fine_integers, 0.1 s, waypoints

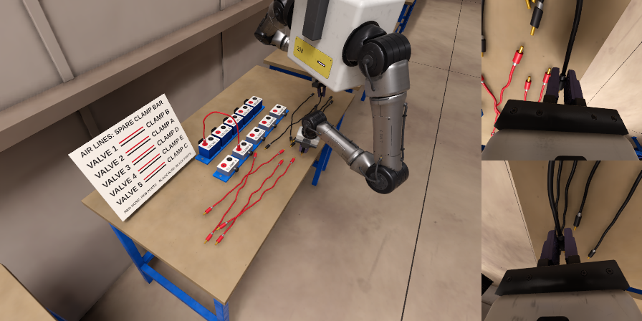R -252 -245 98, -12 21 -97, 69 -68 -24, 12. L 67 48 68, -6 -18 -98, -67 74 -9, 12. Base. Camera 716 713 885, -31 -63 -71, -90 44 1
-25229,-24469,9817,-26757,-11063,415,1242,6677,4764,6830,10780,-28132,2202,1243,0,0,0

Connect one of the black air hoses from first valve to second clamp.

-17578,-26277,11419,-25170,-11757,-1355,46,8495,6976,8392,12200,-26246,3571,0,-49,-36,4
